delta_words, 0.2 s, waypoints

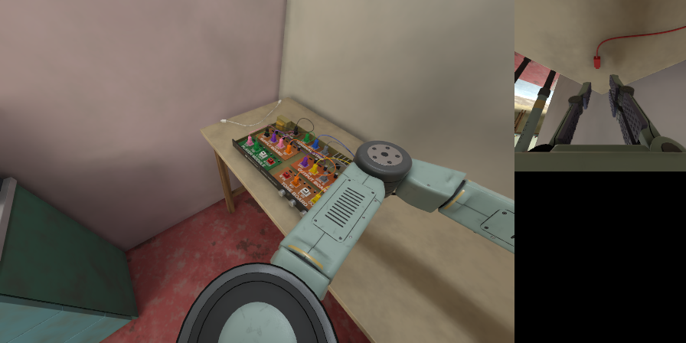R 477 468 -127, -9 84 -53, 99 1 -16, 30. Base. Camera 548, 0 75 67, 100 0 0

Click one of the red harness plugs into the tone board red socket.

R right 1 down 26 away 1 tipright 1 B500500500
